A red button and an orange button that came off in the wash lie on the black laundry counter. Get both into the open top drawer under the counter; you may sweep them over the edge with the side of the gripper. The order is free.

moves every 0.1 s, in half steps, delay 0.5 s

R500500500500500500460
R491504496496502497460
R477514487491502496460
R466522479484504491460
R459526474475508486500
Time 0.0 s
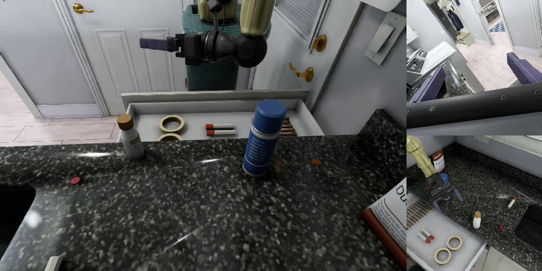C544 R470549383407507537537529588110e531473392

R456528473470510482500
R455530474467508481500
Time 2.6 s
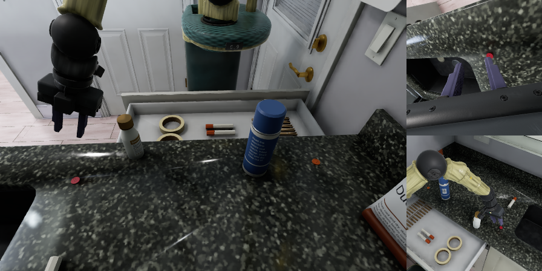C544 R417590338463591483593536495037e468483397

R500548470468508483500
R505548470470508482500
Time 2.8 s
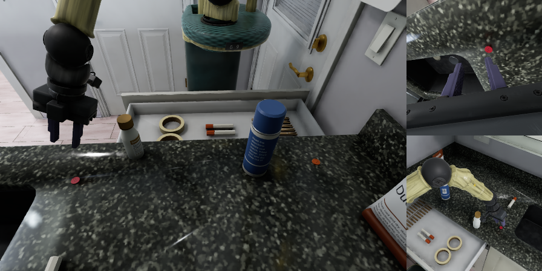C544 R416593335467591476594531488037e466485398

R505542475475508486500
R505536479482506491500
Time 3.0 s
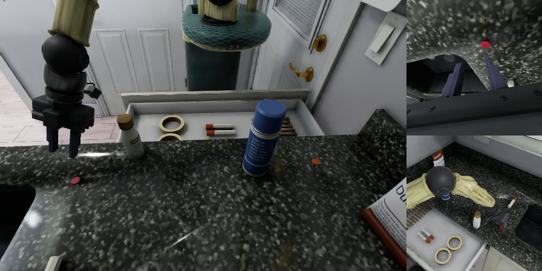C544 R414599330474589464596520480037e456492401

R506522486491502496500
R504510495496500497500
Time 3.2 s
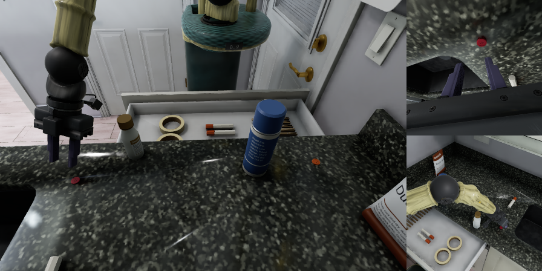C544 R414605327478586454596511475037e451497402

R500500500
hold
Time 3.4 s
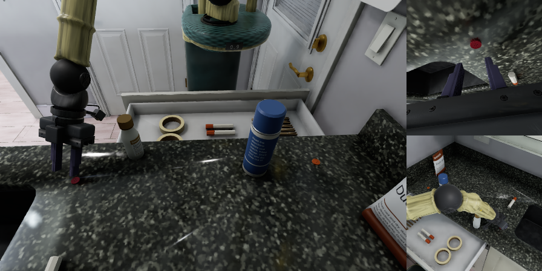C544 R414608324481583448596505472037e448500403

hold
R502502504
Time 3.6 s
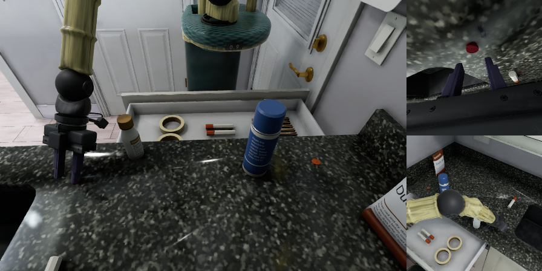C544 R415612322482580443596500470037e446506403

R503506510
R503510510
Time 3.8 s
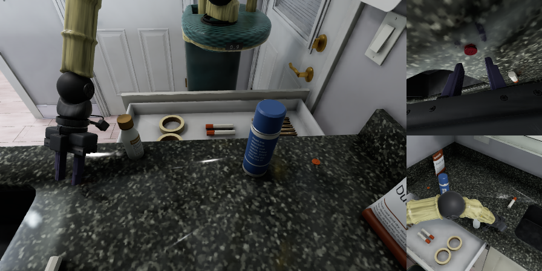C544 R415612322483580443596500470037e445507404

R503514505
R504516503
